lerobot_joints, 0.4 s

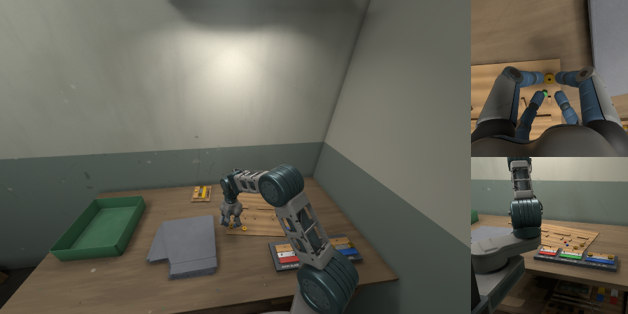R joints 40 -71 37 94 0 50 0, 553 110 58, 0 0 -100, 86 51 0, 34, tips 0 -27 157, 27 0 157, 0 26 157, -27 0 158. Torso joints 578. Base. Camera 29 152 773, 85 -10 -52, -12 -99 0
{"j1.pos": 40.4, "j2.pos": -71.3, "j3.pos": 36.6, "j4.pos": 93.8, "j5.pos": 0.2, "j6.pos": 49.6, "j7.pos": -0.2, "grip.pos": 21, "thumb_x.pos": 0.0, "thumb_y.pos": -26.9, "thumb_z.pos": 157.3, "index_x.pos": 26.7, "index_y.pos": 0.0, "index_z.pos": 157.2, "middle_x.pos": 0.0, "middle_y.pos": 26.4, "middle_z.pos": 157.3, "ring_x.pos": -26.9, "ring_y.pos": 0.0, "ring_z.pos": 157.6, "t1.pos": 577.6, "forward.pos": 0.0, "left.pos": 0.0, "turn_left.pos": 0.0}

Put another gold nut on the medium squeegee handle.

{"j1.pos": 40.3, "j2.pos": -71.1, "j3.pos": 39.4, "j4.pos": 94.3, "j5.pos": 0.2, "j6.pos": 46.3, "j7.pos": -2.0, "grip.pos": 21, "thumb_x.pos": 0.0, "thumb_y.pos": -26.8, "thumb_z.pos": 157.3, "index_x.pos": 26.8, "index_y.pos": 0.0, "index_z.pos": 157.1, "middle_x.pos": 0.0, "middle_y.pos": 26.9, "middle_z.pos": 157.3, "ring_x.pos": -26.8, "ring_y.pos": 0.0, "ring_z.pos": 157.6, "t1.pos": 577.6, "forward.pos": 0.0, "left.pos": 0.0, "turn_left.pos": 0.0}
